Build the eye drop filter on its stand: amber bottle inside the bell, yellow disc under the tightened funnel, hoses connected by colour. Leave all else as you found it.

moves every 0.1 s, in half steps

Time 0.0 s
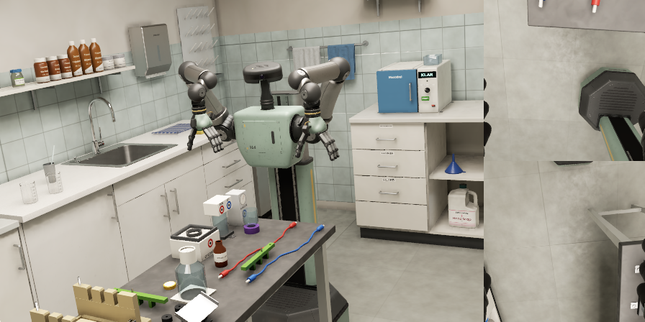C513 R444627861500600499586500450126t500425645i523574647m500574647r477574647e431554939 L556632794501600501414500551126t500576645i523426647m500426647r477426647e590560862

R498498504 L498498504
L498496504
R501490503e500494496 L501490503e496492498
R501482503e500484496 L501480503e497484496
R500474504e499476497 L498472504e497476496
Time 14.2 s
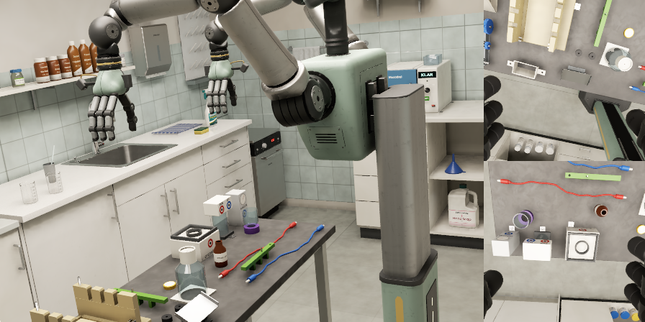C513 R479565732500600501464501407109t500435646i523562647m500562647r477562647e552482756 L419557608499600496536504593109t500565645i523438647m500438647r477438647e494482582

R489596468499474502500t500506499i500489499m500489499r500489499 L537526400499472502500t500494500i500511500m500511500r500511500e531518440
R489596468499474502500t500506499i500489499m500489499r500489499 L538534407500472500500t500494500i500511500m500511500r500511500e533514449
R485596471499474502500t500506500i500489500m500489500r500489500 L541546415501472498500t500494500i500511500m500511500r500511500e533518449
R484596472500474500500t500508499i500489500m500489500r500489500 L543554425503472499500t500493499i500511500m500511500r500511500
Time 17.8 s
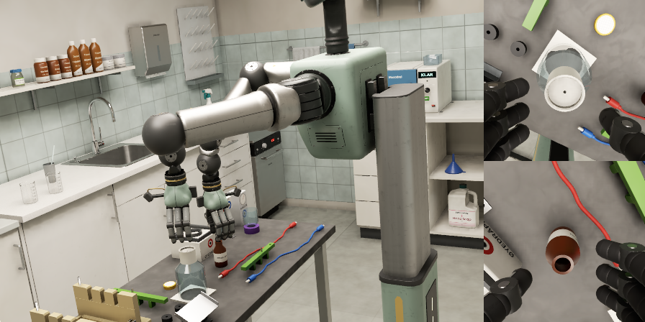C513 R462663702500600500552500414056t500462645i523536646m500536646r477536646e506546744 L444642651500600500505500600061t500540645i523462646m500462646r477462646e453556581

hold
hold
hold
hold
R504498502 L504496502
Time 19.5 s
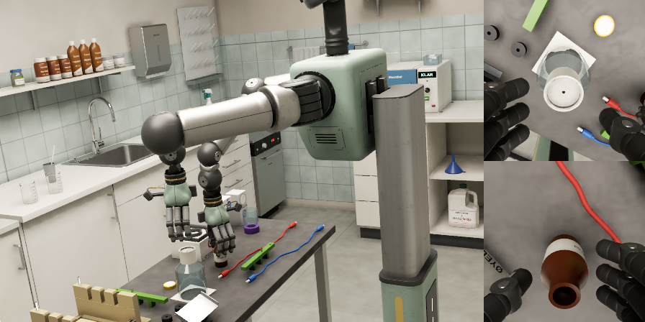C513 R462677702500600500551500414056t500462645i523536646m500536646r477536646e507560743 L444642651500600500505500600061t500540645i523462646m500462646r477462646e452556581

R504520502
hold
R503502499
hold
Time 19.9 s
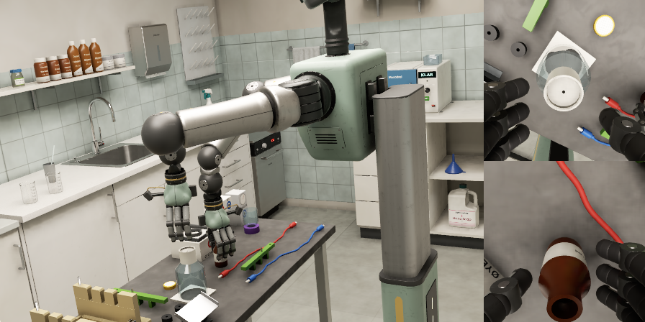C513 R461679702499600500552501414056t500462645i523536646m500536646r477536646e507563743 L444642651500600500505500600061t500540645i523462646m500462646r477462646e452556581

hold
Rt500502500i500498500m500498500r500498500
Rt500505500i500495500m500495500r500495500
hold
Rt500505500i500495500m500495500r500495500
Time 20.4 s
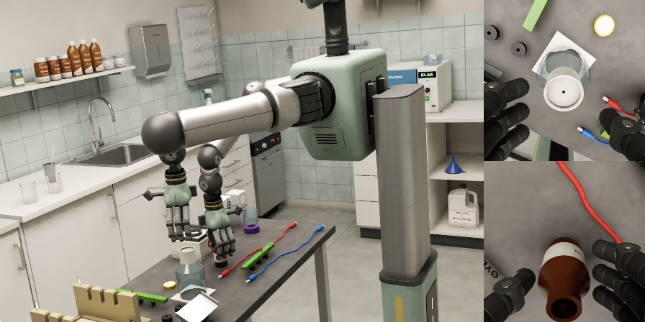C513 R461679702499600500552501414050t500465645i523532646m500532646r477532646e507563743 L444642651500600500505500600061t500540645i523462646m500462646r477462646e452556581

Rt500505500i500495500m500495500r500495500
Rt500505500i500495500m500495500r500495500
Rt500505500i500495500m500495500r500495500
Rt500505500i500495500m500495500r500495500
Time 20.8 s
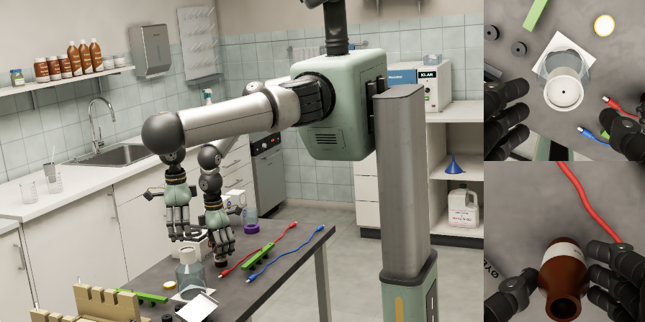C513 R461679702499600500551501414040t500470645i523526646m500527647r477526646e507563743 L444642651500600500505500600061t500540645i523462646m500462646r477462646e452556581

Rt500499500i500495500m500500501r500495500
Rt500499500i500495500m500501500r500495500
R504498502i500495500r500495500
Ri500495500m500500499r500495500
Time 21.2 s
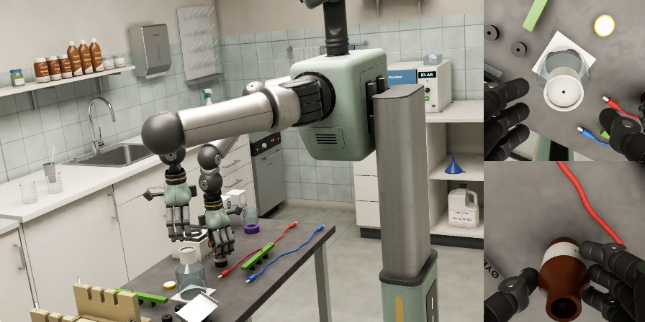C513 R461679702499600500551501414042t500469645i523521646m500528647r477521646e507563743 L444642651500600500505500600061t500540645i523462646m500462646r477462646e452556581

Ri500495500r500495500
Ri500495500r500495500
Ri500495500r500495500
Ri500495500r500495500
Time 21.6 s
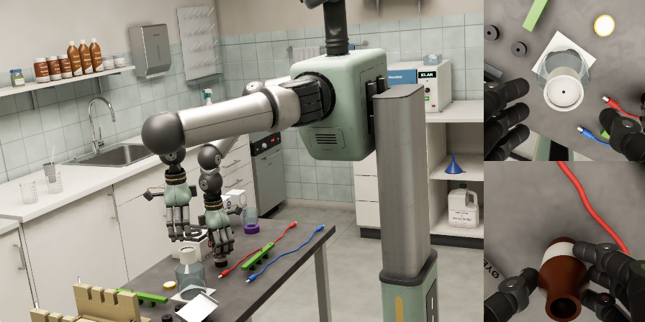C513 R461679702499600500551501414041t500469645i523516647m500528646r477515647e507563743 L444642651500600500505500600061t500540645i523462646m500462646r477462646e452556581

Ri500495500r500495500
Ri500501500r500495500
Ri500501500r500498500
Rt500507499i500497499m500497500r500498499
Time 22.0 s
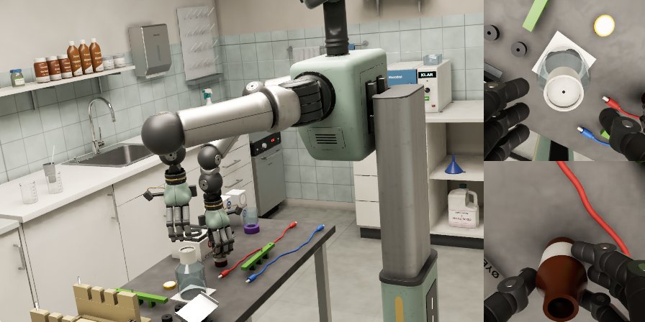C513 R461679702499600500551501414042t500468645i523515647m500528646r477512647e507563743 L444642651500600500505500600061t500540645i523462646m500462646r477462646e452556581

Rt500512497i500493498m500495499r500496498
Rt500509498i500495498m500497499r500498498
R503496499t500509498i500495498m500497499r500496498
R503482499t500509498i500494498m500496500
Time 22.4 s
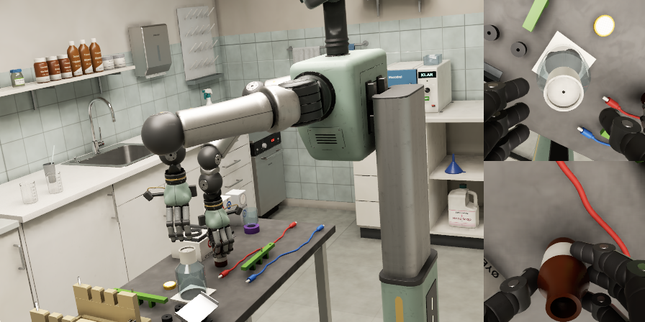C513 R461678702499600500552501414038t500471645i523514647m500527646r477512646e507563743 L444642651500600500505500600061t500540645i523462646m500462646r477462646e452556581

R504466502500496500500t500510497m500495499
R502446505500486500500t500511497i500492498r500495499
R499428506498476499500m500494499
R491418514498470499500r500494499
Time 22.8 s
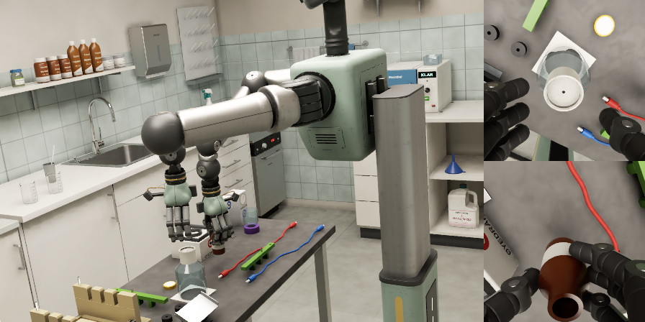C513 R461668703499600500560500420037t500472644i523513647m500526646r477511646e507554746 L444642651500600500505500600061t500540645i523462646m500462646r477462646e452556581

R487418523500466500500t500512497i500492497m500493498r500494498
R477424533500466500500t500514496i500491496m500492498r500493497
R467432544500466500500t500515496e506442501
R460448556500466500500t500516495i500490496m500492498r500493497
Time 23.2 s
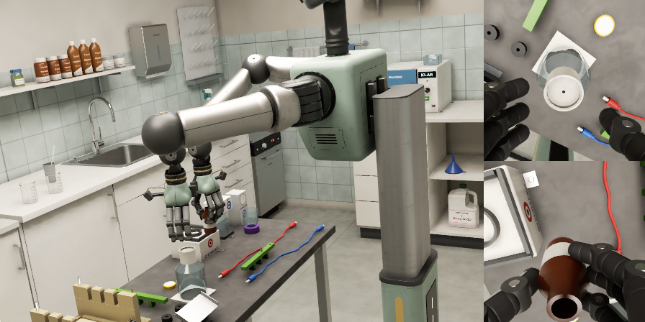C513 R454650711499600500580500440036t500472644i523513646m500525646r477510646e509541748 L444642651500600500505500600061t500540645i523462646m500462646r477462646e452556581

R453466564500464500500i500491497
R449486569500464500500e495506491
R449500569500466500500e491534491
R457514561500470500500e490550489
